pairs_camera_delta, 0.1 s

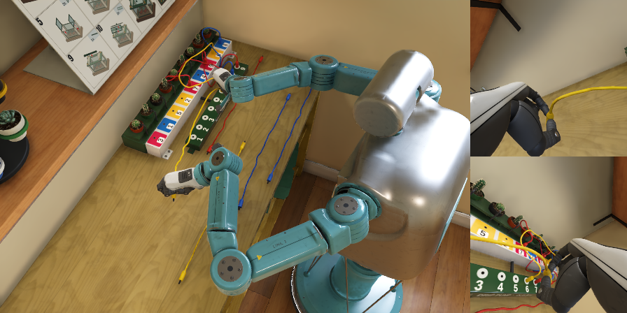R -41 -236 1484, 3 22 97, -51 -83 21, 3, tips 18 34 106, 19 58 108, 6 46 62. L -179 110 1235, -27 55 79, 95 3 31, 2, tips 18 -34 106, 19 -58 108, 7 -45 62. Base. Camera 2035, 0 -58 -81

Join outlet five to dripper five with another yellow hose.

R: position x=+1 y=+0 z=-1 grip=-3 thumb thumb_x=+1 thumb_y=+8 thumb_z=-5 index index_x=+1 index_y=-9 index_z=-5 middle middle_x=+0 middle_y=+0 middle_z=-1 | L: position x=+1 y=+0 z=-1 rotation rx=+0.1 ry=-0.1 rz=+0.1 grip=-2 thumb thumb_x=+1 thumb_y=-9 thumb_z=-5 index index_x=+2 index_y=+9 index_z=-5 middle middle_x=+0 middle_y=+0 middle_z=+0 | base forward=+42 left=+23 turn_left=-3.6
